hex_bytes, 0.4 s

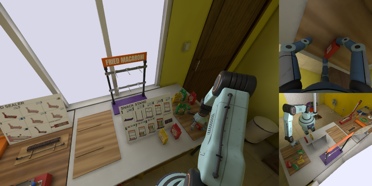R 473 761 451, 5 100 -8, 89 -1 46, 71, tips 0 -48 147, 36 20 147, -37 20 147. Base. Camera 1578, 0 66 75, 100 0 0

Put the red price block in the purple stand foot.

7F780E69E7EB8067F39AB800800800800800800800800800800800800
